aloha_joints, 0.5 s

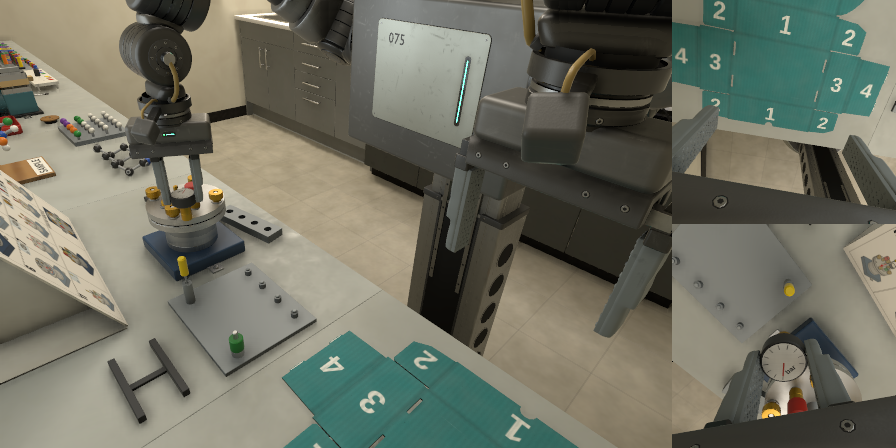R joints 125 17 -126 111 -55 23 -65, 495 -157 197, 0 1 -100, 90 -43 0, 37. L joints -26 139 40 121 -67 38 157, 424 346 323, 0 0 -100, 0 -100 0, 110. Torso joints 751. Base. Camera 696 438 517, -56 -63 -53, -76 65 3
[-0.454, 2.430, 0.703, 2.103, -1.173, 0.655, 2.735, 1.00, 2.186, 0.304, -2.206, 1.931, -0.965, 0.403, -1.128, 0.33, 0.751, 0.000, 0.000, 0.000]

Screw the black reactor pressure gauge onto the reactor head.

[-0.455, 2.430, 0.703, 2.103, -1.173, 0.654, 2.735, 1.00, 2.261, 0.548, -2.220, 1.968, -1.112, 0.439, -2.409, 0.01, 0.752, 0.000, 0.000, 0.000]
